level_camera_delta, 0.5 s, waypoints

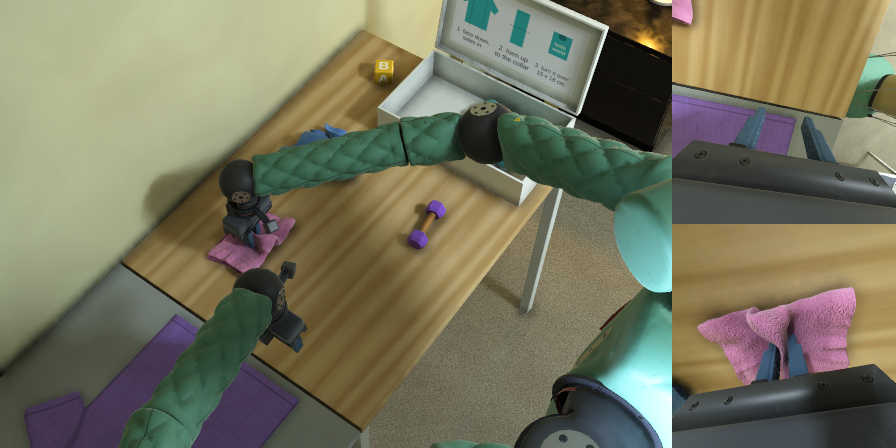R -250 1652 1139, 0 100 1, -56 1 -83, 12. L -157 1518 821, 12 98 13, 80 -2 -61, 51. Base. Camera 1670, -3 81 58, 100 4 0

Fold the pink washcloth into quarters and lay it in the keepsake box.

R500495500500500500494 L499500500 B500500500
